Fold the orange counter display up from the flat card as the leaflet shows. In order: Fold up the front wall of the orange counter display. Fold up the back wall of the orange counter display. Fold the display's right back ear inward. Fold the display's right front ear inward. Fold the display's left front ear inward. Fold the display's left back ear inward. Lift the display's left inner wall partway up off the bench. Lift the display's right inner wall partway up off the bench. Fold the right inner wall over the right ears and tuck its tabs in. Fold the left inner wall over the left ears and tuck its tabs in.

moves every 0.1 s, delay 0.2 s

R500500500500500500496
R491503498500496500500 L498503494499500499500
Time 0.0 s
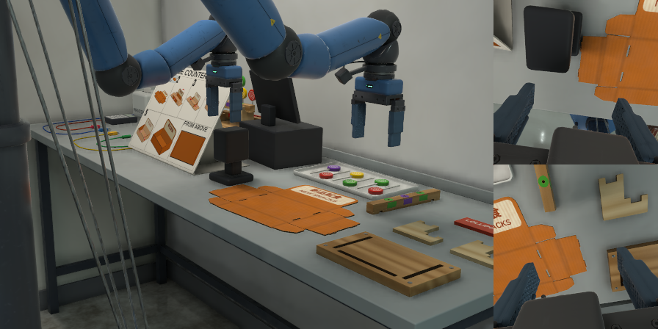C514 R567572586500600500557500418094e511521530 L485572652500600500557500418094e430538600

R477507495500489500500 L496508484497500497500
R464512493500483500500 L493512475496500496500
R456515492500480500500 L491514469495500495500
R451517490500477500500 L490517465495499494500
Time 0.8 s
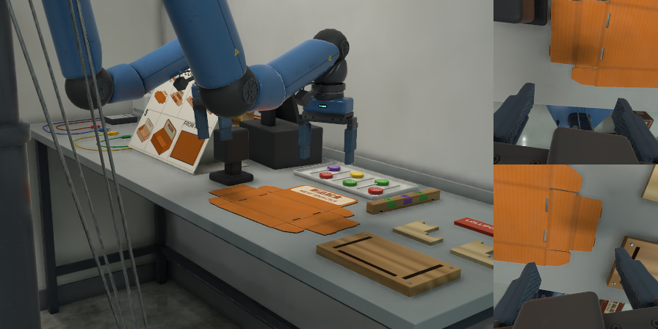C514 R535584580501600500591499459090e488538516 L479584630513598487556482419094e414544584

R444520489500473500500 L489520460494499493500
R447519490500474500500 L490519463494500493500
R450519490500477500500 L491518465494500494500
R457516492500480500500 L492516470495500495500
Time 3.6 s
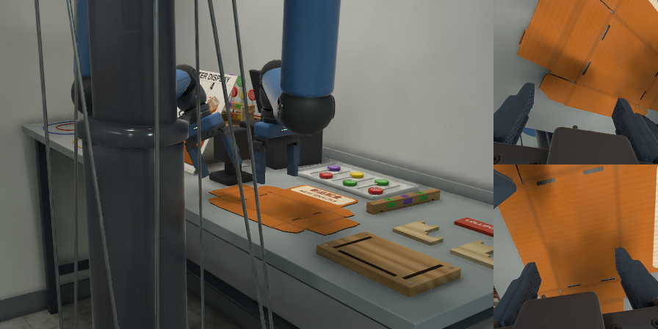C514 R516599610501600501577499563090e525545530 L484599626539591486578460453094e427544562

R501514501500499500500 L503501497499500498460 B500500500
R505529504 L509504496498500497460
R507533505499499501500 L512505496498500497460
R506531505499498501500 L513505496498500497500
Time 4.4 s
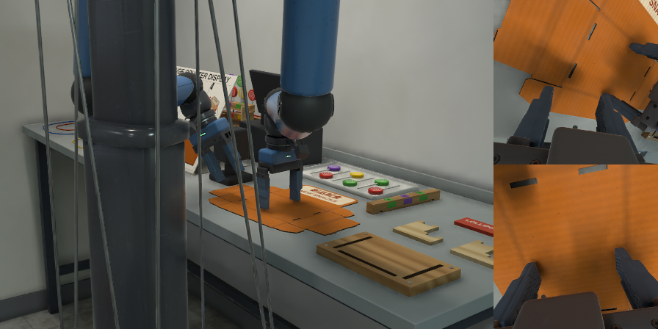C514 R519616612500600500576500565090e525544533 L491602623546587482575451455038e426544563

R498503494500495500500 L514506494497500495500
R496503488500490500500 L515507494497500496500
R495503481500486500500 L515506494498500496500
R494503478500483500500 L514505493498500495500
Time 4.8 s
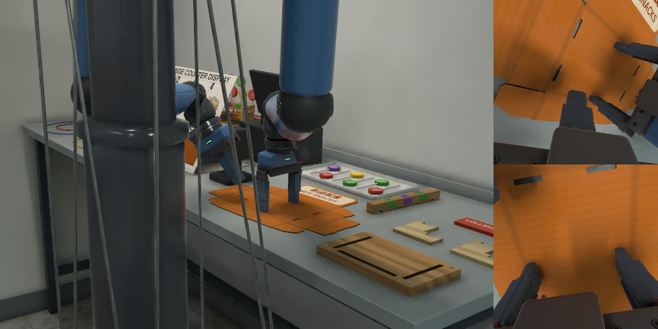C514 R517616610500600500571500571090e525544531 L497605620552583478571444457000e427544564

R494503479500484500500 L513505493497500495500
R495503482500487499500 L513506493497500495500
R497504488 L514506493497500495500
R500503495500498500500 L514505494498500496500
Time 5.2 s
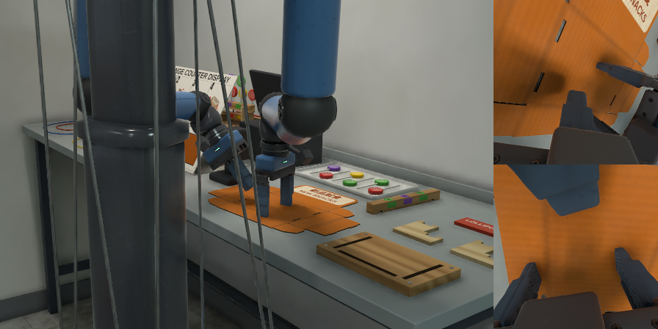C514 R515616602500600500553500585090e525545524 L503608616558577475566437460000e427544566

R501499499 L512505495498500496500
R500494499 L511505495498500496500
R492489488502500499500 L510504495498499497500
R484488473504501497500 L509505495498500497500
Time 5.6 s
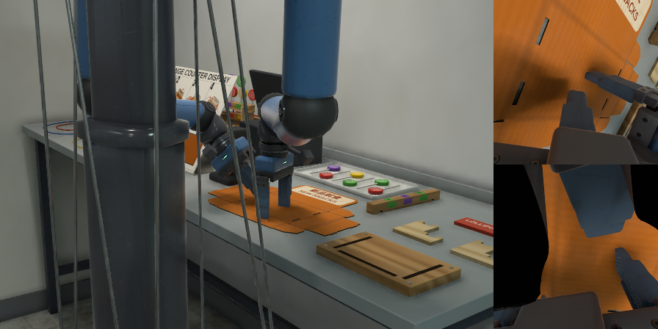C514 R515616601500600500552500586090e525545523 L509611614563573472562432462000e428545568

R480493463504503496500 L506509496
R480499462503504497500 L502513498500500499500
R488506476502503498500 L500514500
R496510492 L499512501
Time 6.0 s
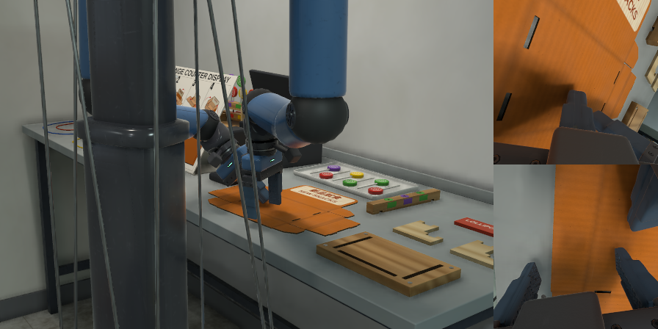C514 R507612587505600506555493583090e530544509 L512615612565570471560429463000e429545570

R500511501 L499511501
R501509503
hold
hold
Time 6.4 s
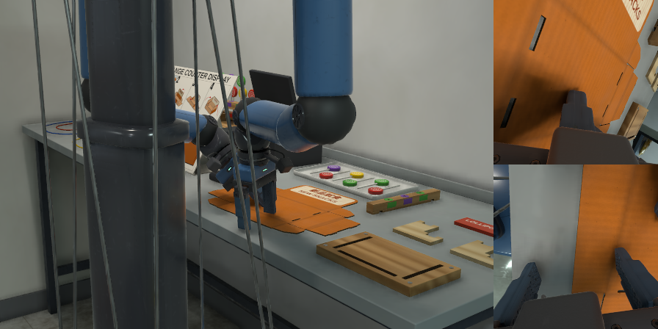C514 R505616584506600506556492583090e531544508 L512615612566569470559428464000e430545571

R501497502 L500503501
R502491502501501499500 L501496501
R504491505501506500500 L508495501501505502500
R506496506500511500500 L515496502501511501500
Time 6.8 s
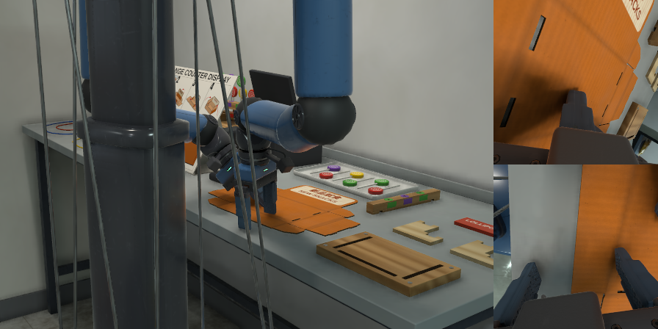C514 R506614585506600506556492582090e531544508 L512615612565570470560428464000e429545570

R507499507500513500500 L520497502501514500500
R508499507500515500500 L521498502500515500500
R507499507500515500500 L520498502500514500500
R507500506500512500500 L518498502500513500500
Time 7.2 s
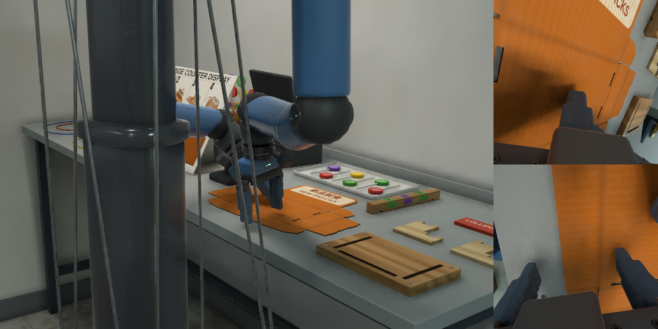C514 R509613588506600505571492570090e529544510 L520614613558570459552429452000e437545580

R504503503500507500500 L510503501500508500500
R501507501 L502508500
R499508500 L499511499
R499507499 L499511500
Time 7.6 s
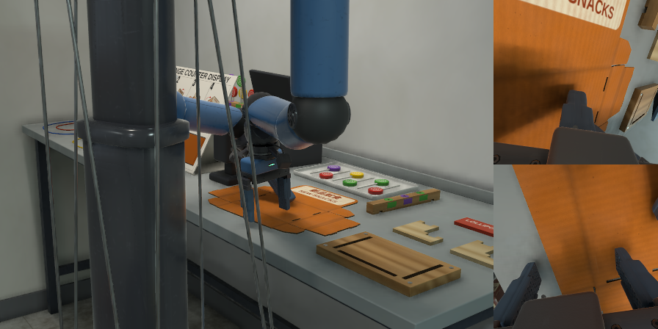C514 R511615590507600504579492561090e529545511 L525615614553570452545429446000e444544587

R500504500 L499511500
hold
hold
R506503505
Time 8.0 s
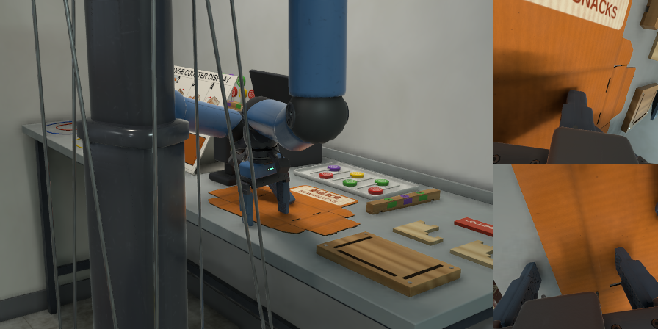C514 R510616589506600504579492561090e528544511 L525615614553569451544428447000e445543589

R510502508499500500500
R512502510
R510501509
R507499507504500503500
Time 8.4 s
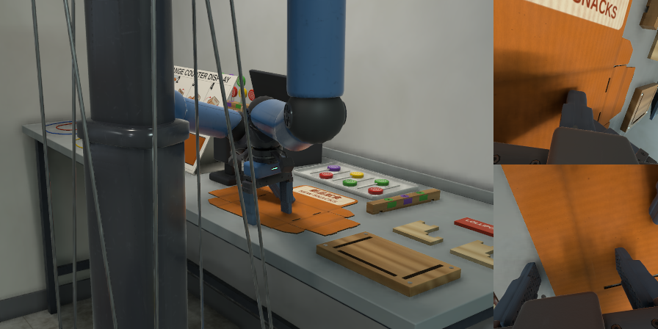C514 R513616591505600503579494561090e527545513 L525615614554569451544428447000e445544589

R504497505508499506500
R503496506506495504500
R502495508503491500500
R503492507504493497500
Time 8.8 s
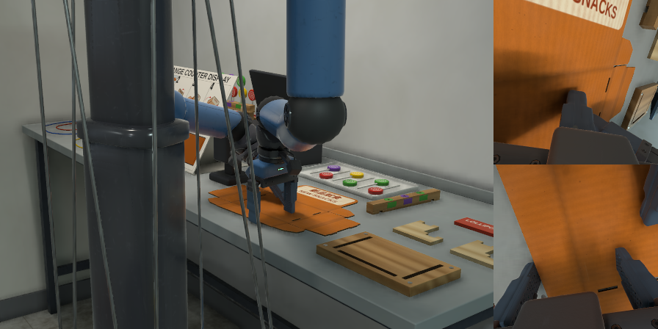C514 R513616592498600509577496564091e528544510 L525615614554569451544428447000e445544589

R504488506506497496500
R506485507508500497500
R508484508510501498500
R511486510510501501500
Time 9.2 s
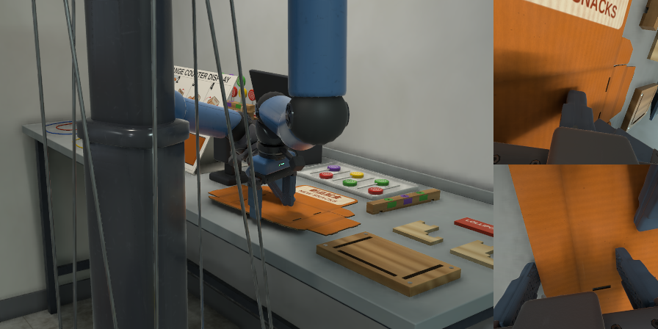C514 R514611593501599516573488567091e528544506 L525615614554569451544428447000e445544589

R514490512509502503500
R518495515505503503500
R521499517501503503500
R522503517498502503500
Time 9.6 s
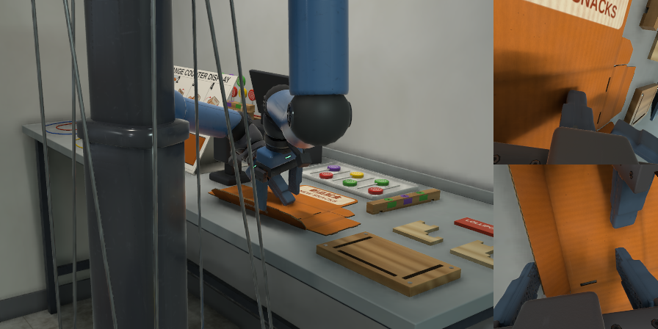C514 R518607596497596526576485563091e527543502 L525615614554569451544428447000e445544589

R521507515497500503500
R518511513498499503500
R514513510498499502500
R509510506
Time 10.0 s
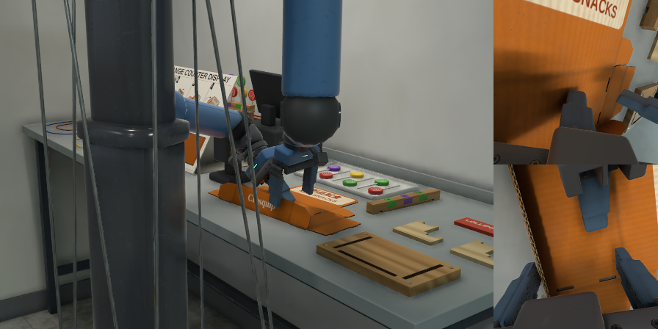C514 R526609602491597523577492563090e525544510 L525615614554569451544428447000e445544589

R503506501500500499497
R490504491500499499500
R477502480499498501500
R471501475498499502500
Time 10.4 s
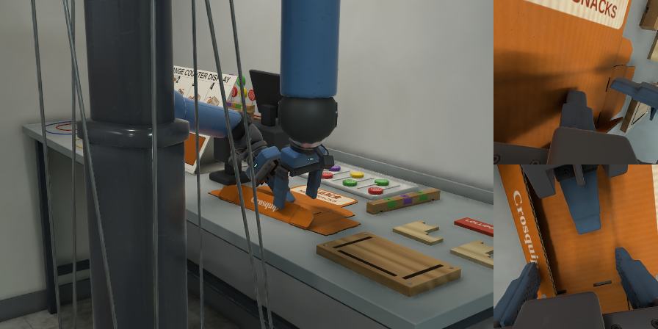C514 R525611601489597520577495564090e525545510 L525615614554569451544428447000e445544589

R472500476498499502497
R483500486498499502500
R495501496499499501497
hold
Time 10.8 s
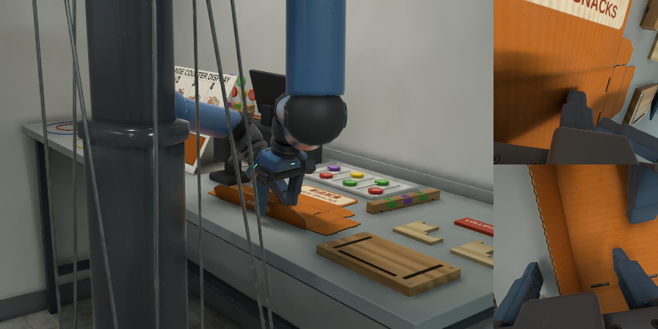C514 R514611591486598517576499565085e527543502 L525615614554569451544428447000e445544589

R501500502500500501497
hold
R501500501500500500497
hold
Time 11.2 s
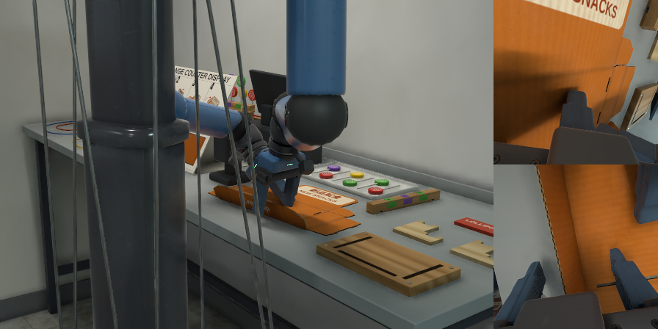C514 R514611591485597517576500565079e527543502 L525615614554569451544428447000e445544589

R501501501500500500497
hold
R501501501499500500497
hold
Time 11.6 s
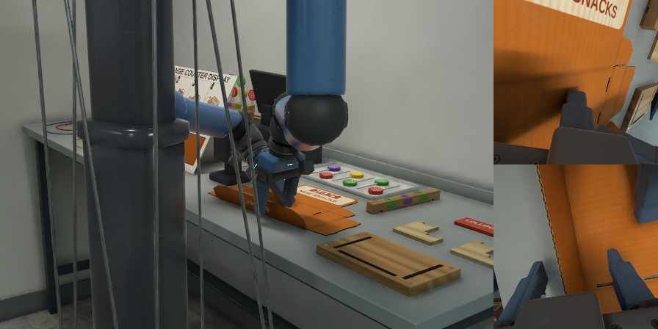C514 R514611591486597518576499565073e527543502 L525615614554569451544428447000e445544589

R500500502500500500497
hold
R501500501500500500497
hold
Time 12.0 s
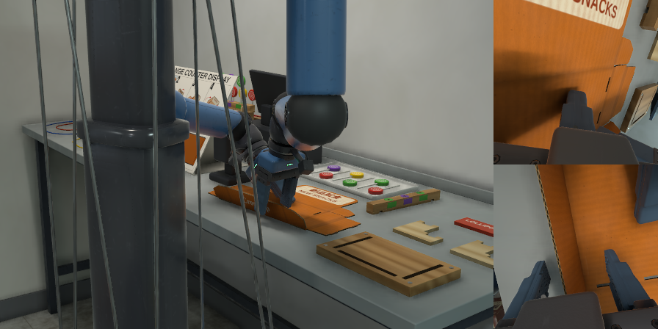C514 R514611591486597517576499565067e527543502 L525615614554569451544428447000e445544589

R501501501500500500497
hold
R501500501499500501497
hold
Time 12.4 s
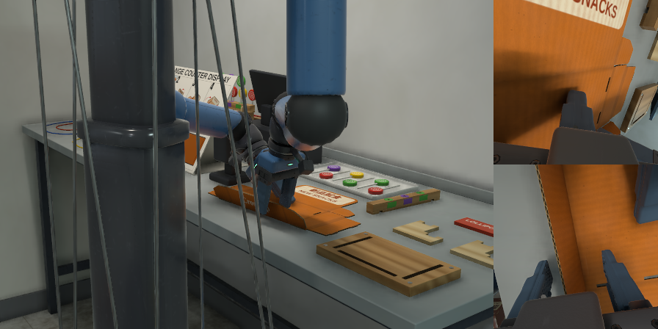C514 R514611591486597518576499565061e527543502 L525615614554569451544428447000e445544589

R501501502500500500497
hold
R500500501500500500497
hold
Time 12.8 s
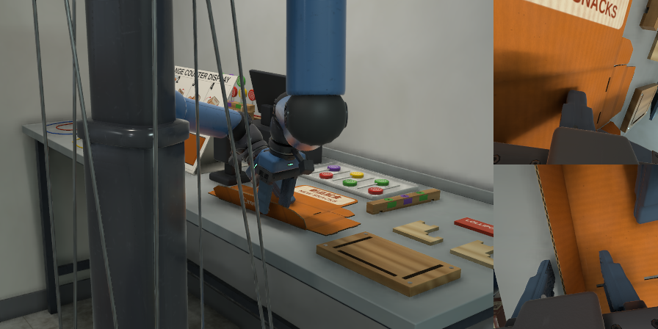C514 R514611591485597517576500565055e527543503 L525615614554569451544428447000e445544589

R501501501500500500497
hold
R501500501500500500497
R501500501
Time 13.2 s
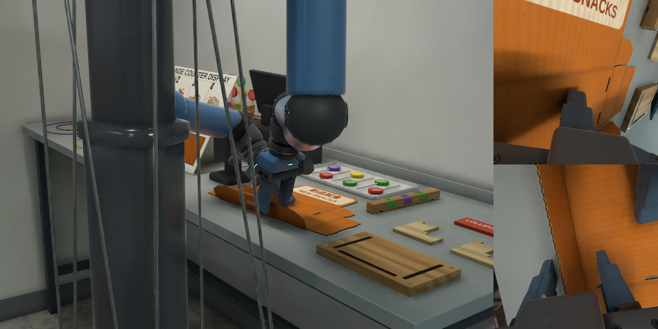C514 R514611591486597518576499565049e527543502 L525615614554569451544428447000e445544589

R501501501499500500497
hold
R501500502500500500497
hold
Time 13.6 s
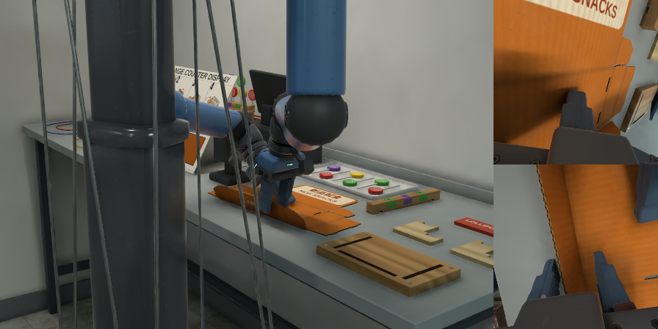C514 R514611591486598517576500565043e527543503 L525615614554569451544428447000e445544589

R500500501500500500497
hold
R501501501500500500497
hold
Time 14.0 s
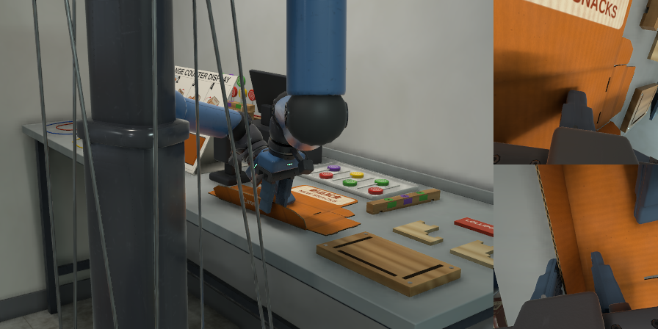C514 R514611591486597517576499565037e527543502 L525615614554569451544428447000e445544589

R501500501500500501497
hold
R501501501500500500497
hold
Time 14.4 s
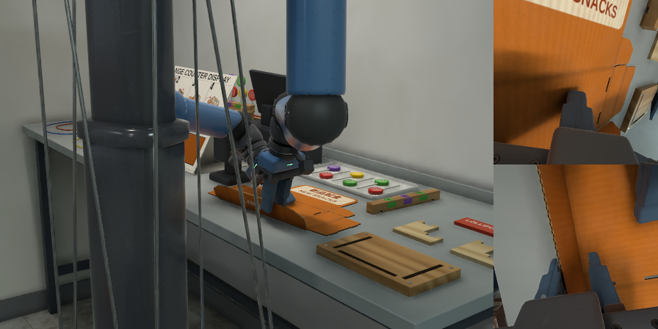C514 R514611591485597518576500565031e527543502 L525615614554569451544428447000e445544589

R501500501499500500497
hold
R501501502500500500497
R501501502
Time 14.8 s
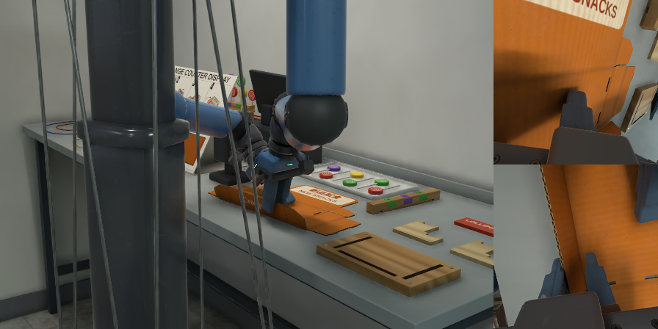C514 R514611591486597517576500565025e527543502 L525615614554569451544428447000e445544589

R501501502500500500497
hold
R501501501500500500497
hold
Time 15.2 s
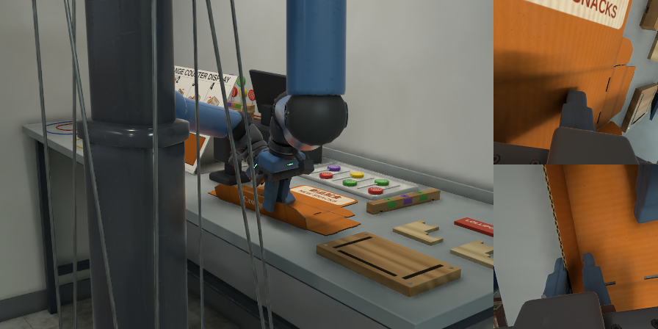C514 R514611591486597517576500565019e527543502 L525615614554569451544428447000e445544589

R501501502500500500497
hold
R501502502500500500497
hold
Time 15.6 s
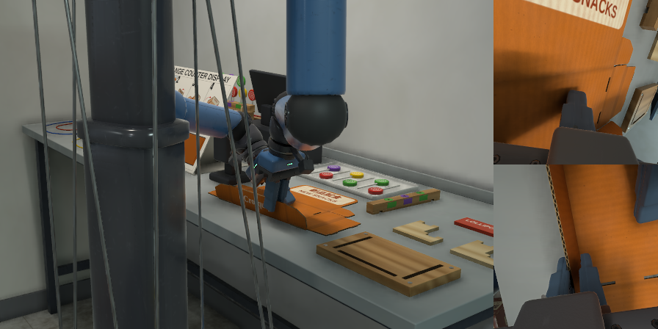C514 R514611591486597518576499565013e527543502 L525615614554569451544428447000e445544589

R501502501499500501497
hold
R501502501500500500497
hold
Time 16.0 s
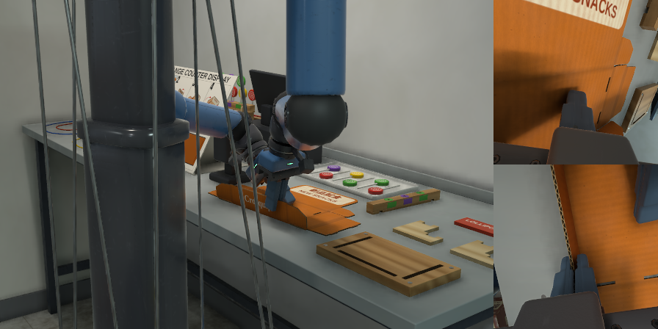C514 R514611591485597517576500565006e527543502 L525615614554569451544428447000e445544589

R498503499499500501504
L499507499
L499497499
R499503498499499501497 L498489497501498502500
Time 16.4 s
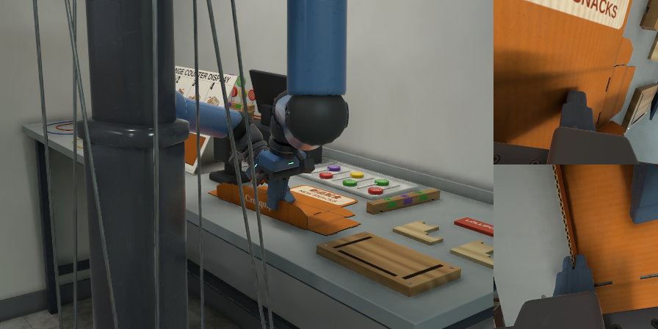C514 R514611592486597518576498565003e527543502 L525615614553569451545428447000e445544588

R501503494499494501500 L492491492501491501500
R503503488499489501500 L485496488501485500500
R504503483500485500508 L480499488500483500500
R505503481500484500540 L477499491500485500500
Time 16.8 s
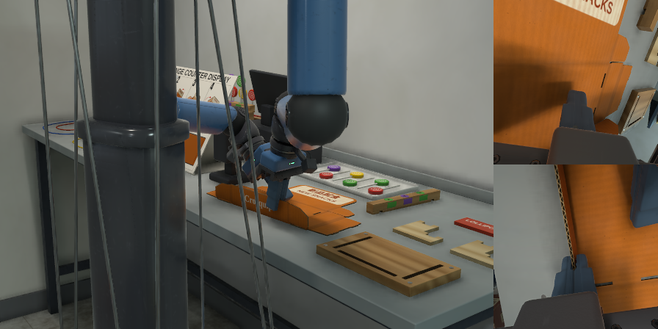C514 R515611590484597516570500572004e526543501 L521612611558571459552429452000e436545579

R505503483499486500540 L476499494500488500500
R504503488499489500540 L476500498500492500500
R502503494499494501540 L475501502500496499500
R501501499500498501540 L472501504
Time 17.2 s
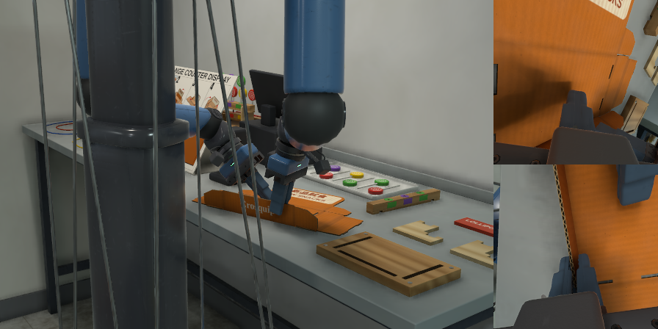C514 R517611583482598512553499585023e525542497 L511612608564571470560429462000e426544567

R500500500500500500540 L467501507499500499500
R500500500500500500540 L465500511499500499500
R500500500500500500540 L463501513499500499500
R500496501500500500535 L467503513499500499500
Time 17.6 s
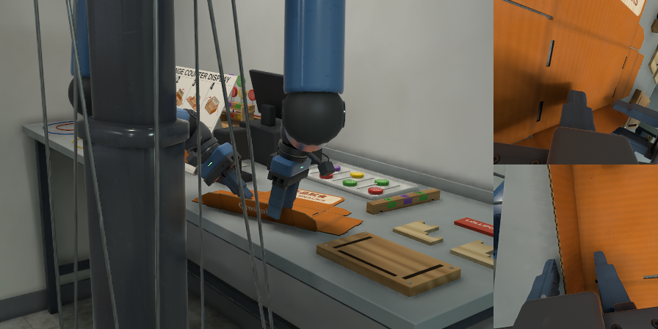C514 R517611583481597512552500586055e525542497 L497612612566569471559428464000e427544561

R501482503501500499500 L482508508
R503472510502500498500 L495512503
R505475523501501497500 L500514501
R506483535499500496500 L500512500
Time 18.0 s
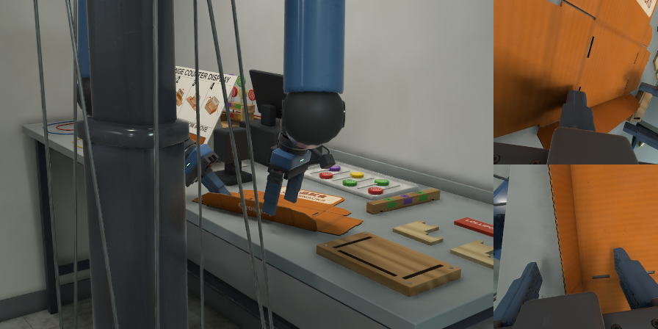C514 R517604585482597513552498586090e525542497 L488615615567568470558427465000e430544562

R507494543496499496500 L500511500
R508501549494499496500
R508505552493498495500
R507506553493498495500
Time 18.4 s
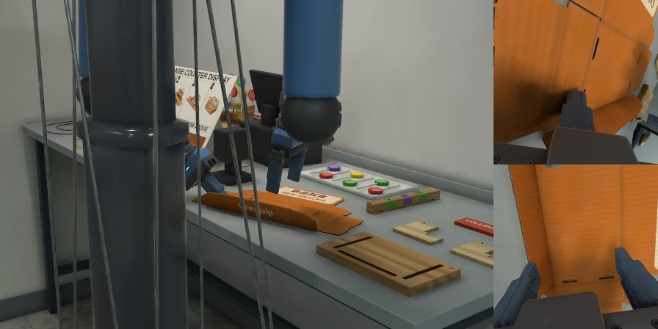C514 R521600602488599509551498586090e526545518 L488615615568567470557426465000e430544563

R506506551494498495500
R505508548495498496500 L500511500501500502500
R503513544496499497500
R502518540497499497500
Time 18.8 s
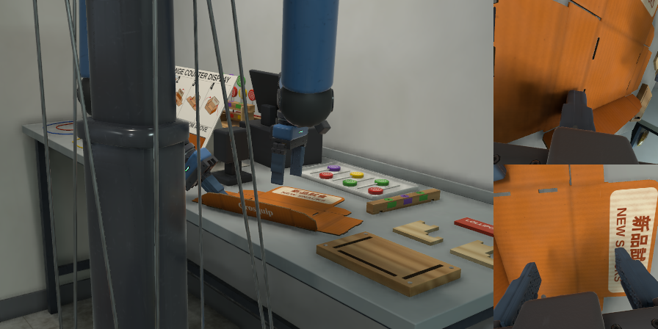C514 R523603625495600499548504588090e526541546 L488615615568566469557425466000e430544563

R501522536498499497500
R500522528499499498500
R500518515
R500514504500500500500
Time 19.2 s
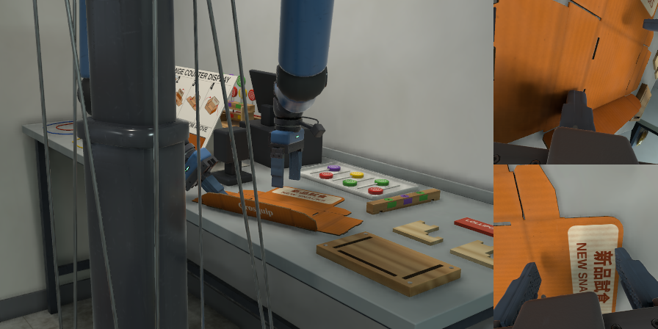C514 R524612640499600495547505588090e525533566 L488615615568566469557425466000e430544563

R500511500
R500507501
R500505502
R500504501
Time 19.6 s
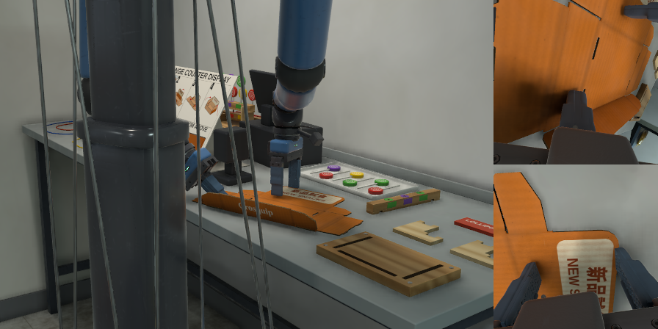C514 R524616641499600495547505588090e525531569 L488615615568566469557425465000e430544563

hold
hold
R500493500 L501500500
R501484501 L501491502501501502500
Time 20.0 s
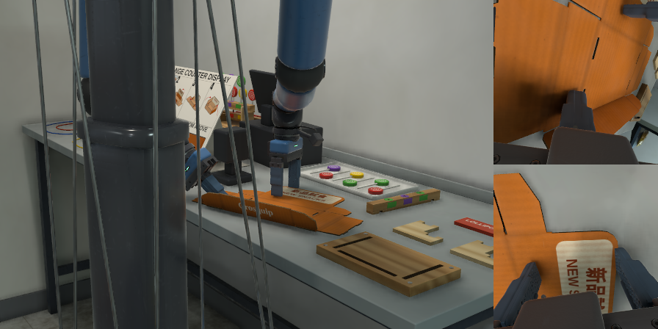C514 R524616641499600496547504588090e525531568 L488615615568566469557425465000e430544563

R506488504499504500500 L503491509501504501500
R510498504499508500500 L504498515501507501500
R508506503500506500500 L503506510500506500500
R503510501 L501510504
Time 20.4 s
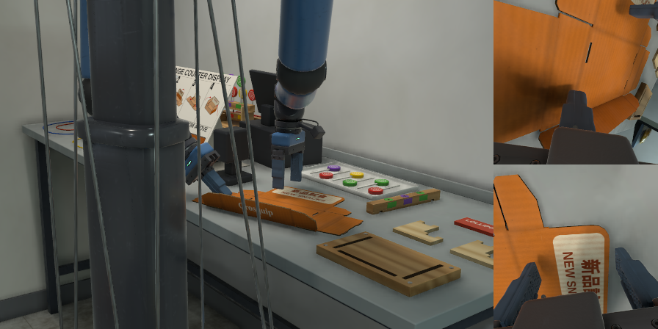C514 R526612642499600495552505585090e526532568 L489613619565568466556427462000e431545567

R500511500 L500511501
R500510500 L500511500501500501500
R500507500 L500511500
hold
